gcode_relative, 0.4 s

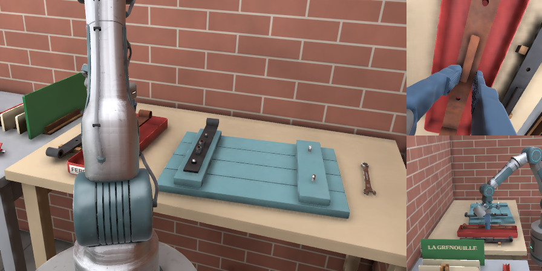R 487 237 55, 0 0 -100, 2 100 0, 25. Base. Camera -460 -280 518, 88 23 -41, 27 -96 4

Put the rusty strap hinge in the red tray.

G91 G1 X-0.7 Y-0.7 Z-29.9 A0.1 B-0.4 C-0.5 S17.8
